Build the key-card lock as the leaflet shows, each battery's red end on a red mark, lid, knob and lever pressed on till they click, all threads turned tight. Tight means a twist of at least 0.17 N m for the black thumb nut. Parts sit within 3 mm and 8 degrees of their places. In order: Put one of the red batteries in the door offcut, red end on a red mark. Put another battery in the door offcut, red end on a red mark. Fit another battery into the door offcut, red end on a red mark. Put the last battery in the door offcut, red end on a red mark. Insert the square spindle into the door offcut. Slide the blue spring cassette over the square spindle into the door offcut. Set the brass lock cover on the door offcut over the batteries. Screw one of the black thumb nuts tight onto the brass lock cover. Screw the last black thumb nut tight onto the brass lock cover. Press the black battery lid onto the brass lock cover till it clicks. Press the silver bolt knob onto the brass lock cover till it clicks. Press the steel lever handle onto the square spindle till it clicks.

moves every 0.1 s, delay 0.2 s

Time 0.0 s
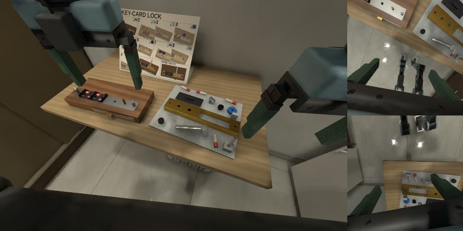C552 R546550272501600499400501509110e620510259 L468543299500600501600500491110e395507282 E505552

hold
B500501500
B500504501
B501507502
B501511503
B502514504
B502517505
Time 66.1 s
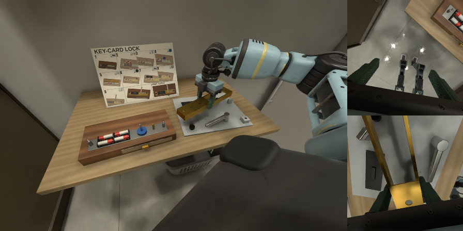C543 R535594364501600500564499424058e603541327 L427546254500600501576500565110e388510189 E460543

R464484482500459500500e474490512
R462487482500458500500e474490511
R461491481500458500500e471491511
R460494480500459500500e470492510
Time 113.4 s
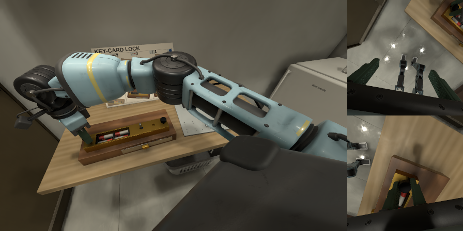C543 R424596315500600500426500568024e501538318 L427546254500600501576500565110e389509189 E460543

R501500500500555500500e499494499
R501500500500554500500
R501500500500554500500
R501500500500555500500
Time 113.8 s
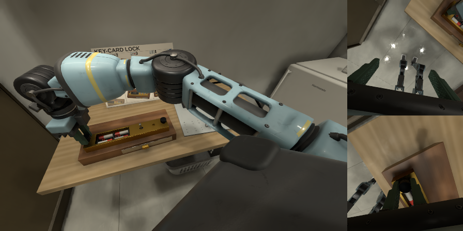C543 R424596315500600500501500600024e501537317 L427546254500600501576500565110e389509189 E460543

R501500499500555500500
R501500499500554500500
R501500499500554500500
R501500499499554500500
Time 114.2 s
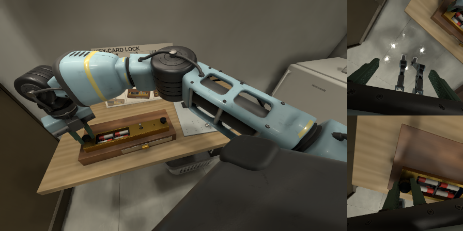C543 R424596315500600500574500567024e501535317 L427547254500600501576500565110e389509189 E460543

R501500499499555500500
R500499499500555500500e499493498
R500499499500554500500
R500499499500554500500
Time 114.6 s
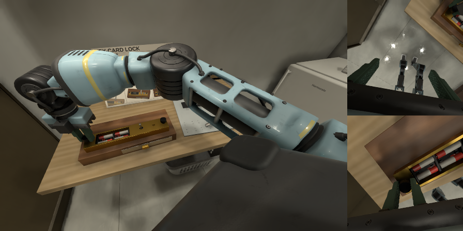C543 R424596316500600500600500491024e501534317 L427547254500600501576500565110e389509189 E460543

R500499499500555500500
R500499499500551500500
R500499499500531500500
R500499499500511501500
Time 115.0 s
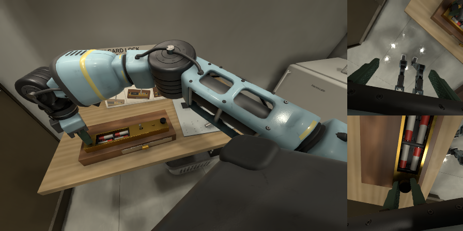C543 R424597316501600501561500421024e500533316 L427547254500600501576500565110e388510189 E460543

hold
hold
R500499499500477500512
R500499499500454500500
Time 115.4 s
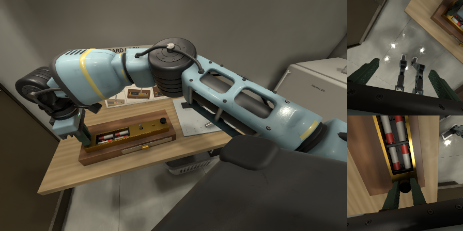C543 R424597315500600500536500407024e500532316 L427547254500600501576500565110e388510189 E460543

R500500500500445500500
R500501501500445500500
R500501501500446500500
R500500500501446500500
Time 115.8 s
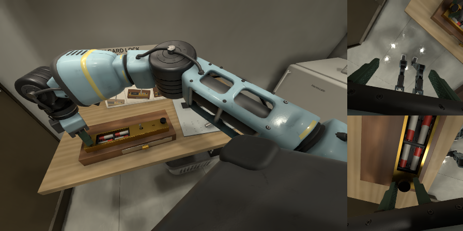C543 R424596315500600500579500439036e500534317 L427547254500600501576500565110e388510189 E460543

R500500500501445500500
R500500500500445500500e501501501
R500500500500446500500
R500500500500446500500
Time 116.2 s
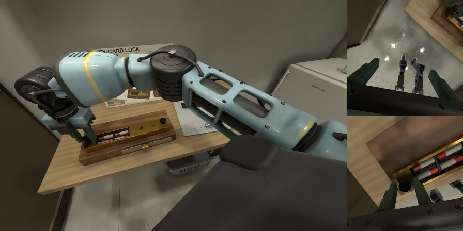C543 R424596315501600501598499517036e500536317 L427547254500600501576500565110e388510189 E460543

R500499500500445500500
R500500500500445500500
R500500500500445500500
R500501500500446500500
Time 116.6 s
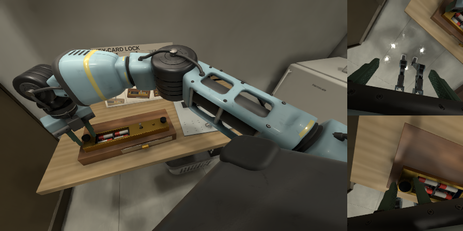C543 R424595315501600500554500584036e501535317 L427546254500600501576500565110e389509189 E460543

R500501500500446500500
R500500500500445500500
R500500501500445500500
R500500500500446500500e501500500
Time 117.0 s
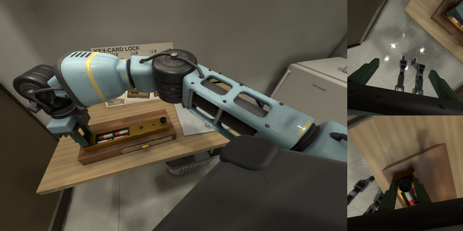C543 R424595315501600500475500597036e501537317 L427546254500600501576500565110e389509189 E460543

R500500500500446500500
R500500500500445500500
R500501500500445500500
R500500500500446500500
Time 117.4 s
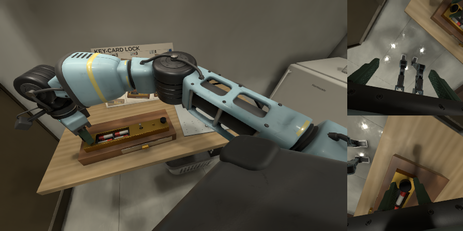C543 R424595315500600500412500547036e501538318 L427546254500600501576500565110e388509189 E460543

R500500500500446500500
R500500500500445500500
R500500500500445500500
R500500500500446500500
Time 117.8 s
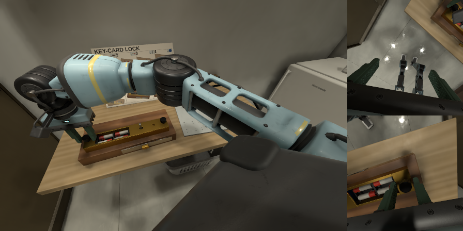C543 R424596315501600500406501467036e501540318 L427546254500600501576500565110e388509189 E460543

R500500500500446500500
R500500500500453500479
R500500500500491500500
R500500500500532500500e501496500
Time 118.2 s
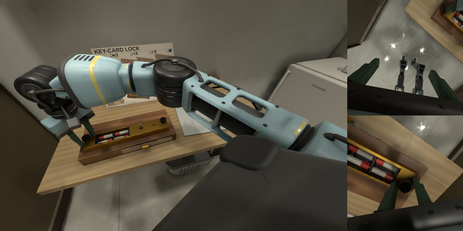C543 R424596315501600500461500408036e501541318 L427546254500600501576500565110e388509189 E460543

R500500500500551500500
R500500500500555500500
R500500500500555500500
R500500500500555500500
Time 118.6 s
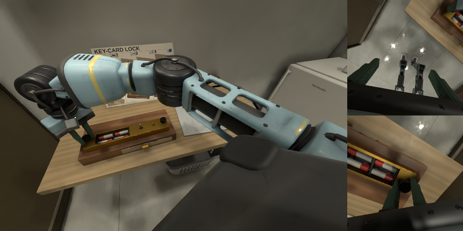C543 R424596315500600500439500421024e501540318 L427546254500600501576500565110e389509189 E460543

R500500500500554500500
R500500500500554500500
R501499500500555500500
R501499500500555500500e501494500
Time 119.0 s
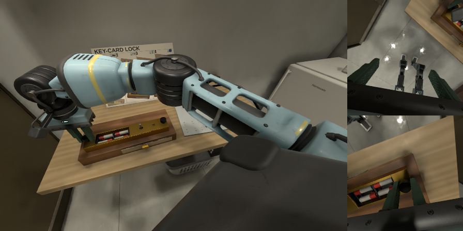C543 R424596315500600500400500492024e501540318 L427546254500600501576500565110e389509189 E460543

R501499500499555500500
R501499500500555500500
R501499500500555500500
R501499500499554500500
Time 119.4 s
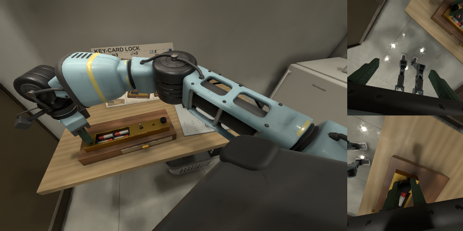C543 R424596315500600500427500568024e501538318 L427546254500600501576500565110e389509189 E460543

R501499500500554500500
R501499500500555500500
R501499500499555500500
R501499500499555500500e499494499
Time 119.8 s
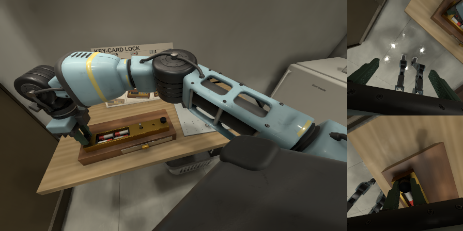C543 R424596315500600501500499600024e501537317 L427546254500600501576500565110e389509189 E460543

R501499499499555500500
R501499499499554500500
R501499499499554500500
R501499499499555500500
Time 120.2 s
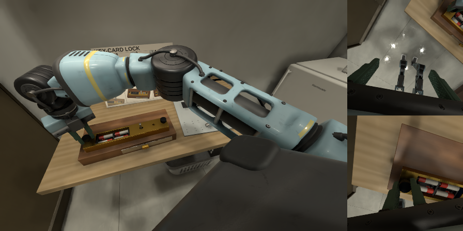C543 R424596315500600501574500567024e501535317 L427546254500600501576500565110e389509189 E460543

R501499499500555500500
R500499499500555500500
R500499499499554500500
R500499499499554500500
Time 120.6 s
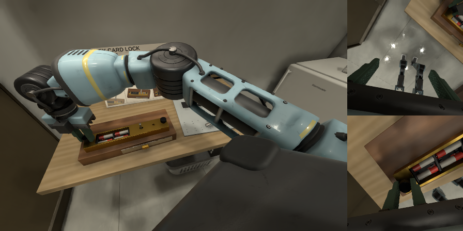C543 R424596315500600501600500491024e501534317 L427546254500600501576500565110e389509189 E460543

R500499499500555500500e499492497
R500499499500551500500
R500499499500531500500
R500499499500511500500
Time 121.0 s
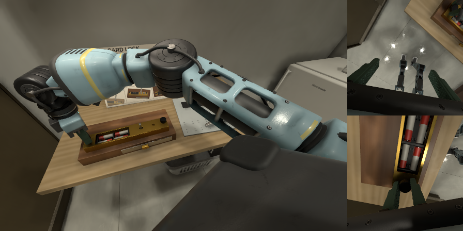C543 R424596315501600501561500420024e500532316 L427547254500600501576500565110e388509189 E460543

hold
hold
R500499499500477500512
R500499499500454500500
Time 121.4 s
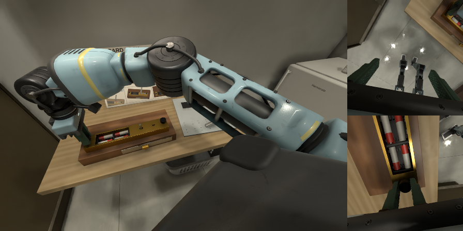C543 R424596315501600501536500407024e500531315 L427547254500600501576500565110e388510189 E460543

R500500501500445500500
R500500501500445500500
R500500501500446500500
R500500500500446500500
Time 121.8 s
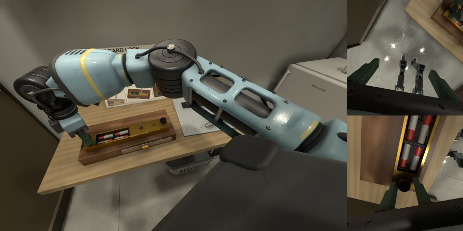C543 R424596315500600500579500439036e500533316 L427547254500600501576500565110e388510189 E460543

R500500500500445500500
R500500500500445500500
R500500500500445500500
R500500500501446500500
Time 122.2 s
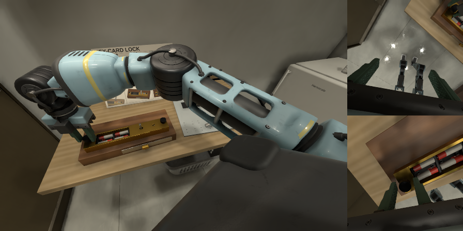C543 R424596315500600500599500517036e500535317 L427547254500600501576500565110e388510189 E460543

R500500500500446500500
R500500500500445500500
R500500500500445500500
R500500500500446500500
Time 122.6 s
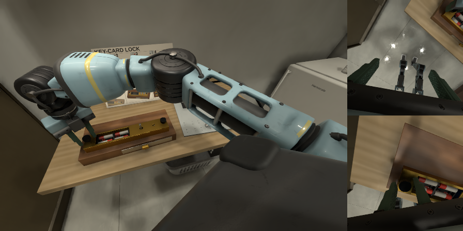C543 R424596315501600500554500584036e500537317 L427547254500600501576500565110e388510189 E460543

R500500500500446500500
R500501500500445500500e501499500
R500500500500445500500
R500500500500445500500
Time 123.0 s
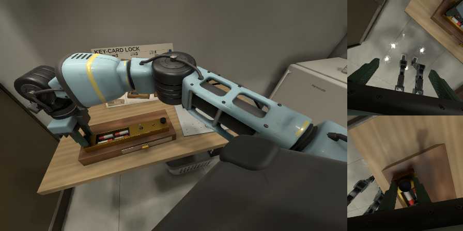C543 R424596315501600500475500597036e501538317 L427547254500600501576500565110e388510189 E460543

R500501500500446500500
R500500500500446500500
R500499500500445500500
R500500500500445500500
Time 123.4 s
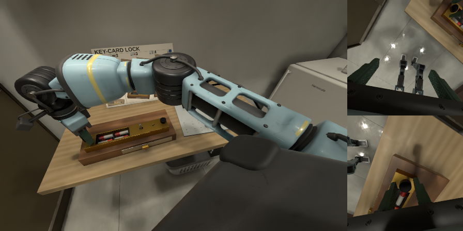C543 R424596315501600500412500547036e501539318 L427547254500600501576500565110e388510189 E460543

R500500500500446500500
R500500500500446500500
R500500500500445500500
R501500500500445500500
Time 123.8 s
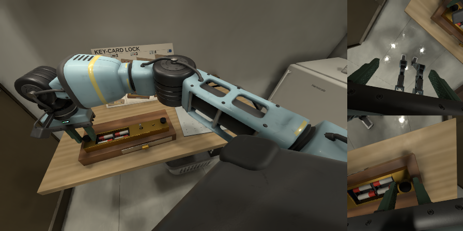C543 R424596315501600500406501467036e501540318 L427547254500600501576500565110e388510189 E460543

R500500500500446500500
R500500500500453500479
R500500500500491500500
R500500500500532500500
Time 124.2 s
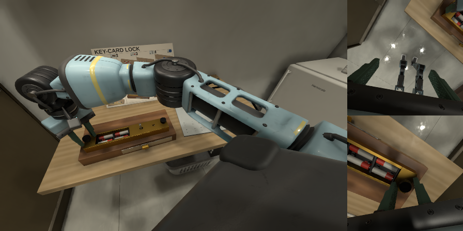C543 R424596315500600500461500408036e501541318 L427547254500600501576500565110e388510189 E460543

R500500500500551500500
R500500500500555500500e501495500
R500500500500555500500
R500500500500555500500
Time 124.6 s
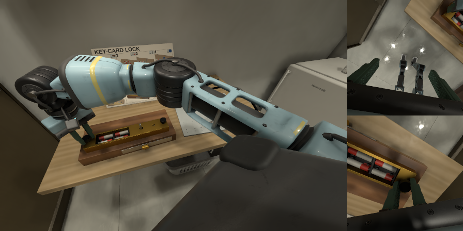C543 R424596315500600500439500421023e501541318 L427547254500600501576500565110e388510189 E460543

R500500500500555500500
R500500500500554500500
R501500500499554500500
R501500500499555500500
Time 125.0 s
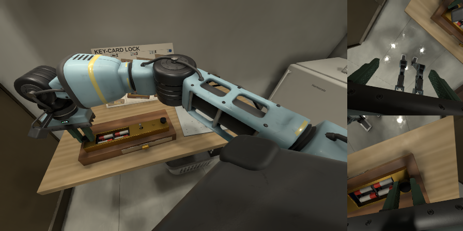C543 R424596315500600500400500492023e501539318 L427547254500600501576500565110e388509189 E460543

R501500500500555500500
R501500500500555500500
R501500500500555500500e499493499
R501500500500554500500
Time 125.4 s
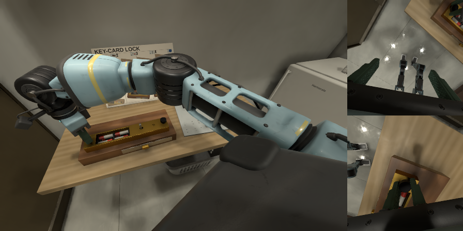C543 R424596315500600500427500568023e501539318 L427547254500600501576500565110e389509189 E460543

R501500500500554500500
R501500500499554500500
R501500500499555500500
R501500500499555500500
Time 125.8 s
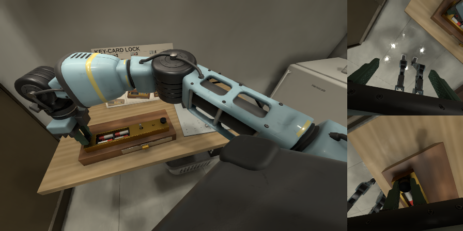C543 R424596315500600501500499600023e501537317 L427547254500600501576500565110e388510189 E460543

R501499499499555500500
R501499499499555500500
R501499499499554500500
R501499499499554500500
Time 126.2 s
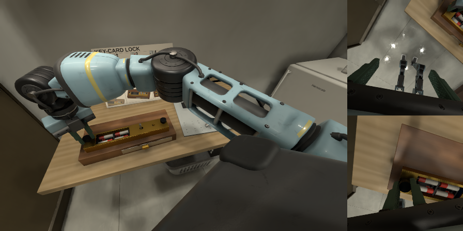C543 R424596316500600501574500567023e501536317 L427547254500600501576500565110e388510189 E460543

R501499499499554500500e499493499
R501499499500555500500
R500499499500555500500
R500499499500555500500
